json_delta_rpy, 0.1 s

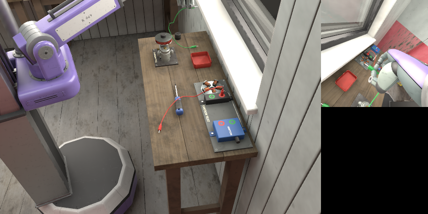R 698 24 295, 12 -5 -99, -7 -100 4, 0, tips 19 38 105, 19 55 103, 7 32 70, -8 28 64, -17 31 57. Camera 175 -1084 950, 21 66 -72, 93 -36 -6

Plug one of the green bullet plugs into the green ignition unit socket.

{"arm": {"position": {"x": -19.5, "y": -22.0, "z": 2.8}, "rotation": {"roll": -0.2, "pitch": 0.8, "yaw": -0.8}}}
